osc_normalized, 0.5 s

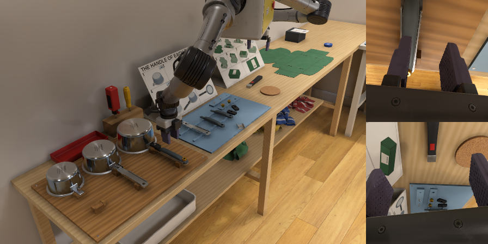R 29 -464 182, 1 14 -99, -100 6 0, 94. L 197 422 89, 0 0 -100, -36 -93 0, 36. Base. Camera -321 1497 865, 34 -79 -51, -93 -37 -4

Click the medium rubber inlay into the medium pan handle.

[0.000, 0.000, 0.000, 0.000, 0.000, 0.000, -1.00, -0.301, -0.677, 0.016, 0.002, 0.003, -0.025, 0.22, 0.000, 0.000, 0.000]
